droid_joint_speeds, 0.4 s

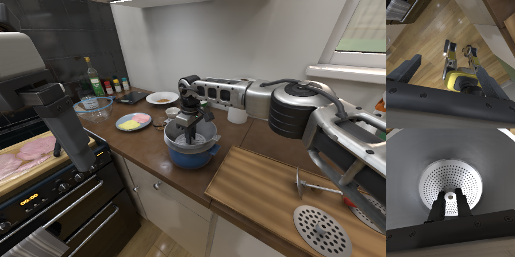R joints 95 -1 -105 44 -75 83 -12, 568 -14 1004, 0 0 -100, -82 57 0, 21. L joints 143 53 -95 126 -42 101 -104, 249 177 1232, 0 0 -100, 0 -100 0, 110. Torso joints 463. Base. Camera 128 -4 1354, 82 -4 -57, -4 -100 0

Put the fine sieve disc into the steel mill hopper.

[0.00, 0.00, 0.00, 0.00, 0.00, 0.00, 0.00, 0.69, 0.00, 0.00, 0.00, 0.00, 0.00, 0.00, 0.00, 0.00, 0.000, 0.000, 0.000, 0.000]
